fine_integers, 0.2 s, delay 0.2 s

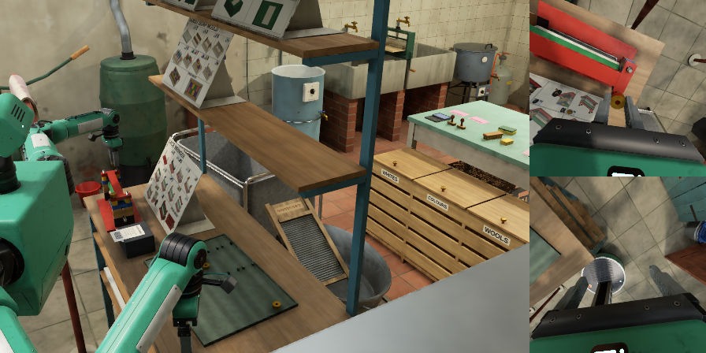R 506 -278 1186, 0 0 -100, 0 -100 0, 110. L 73 937 1047, -1 0 -100, -58 81 0, 24. Base. Camera 621 -1097 1957, 5 90 -44, 100 -5 0
50593,-27796,118599,31407,0,-29,11000,7266,93725,104662,9593,-29836,43,2410,0,0,0

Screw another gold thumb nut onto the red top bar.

50587,-27792,118599,31416,-2,-15,11000,7525,93887,103773,9593,-29840,28,16,0,-2,0
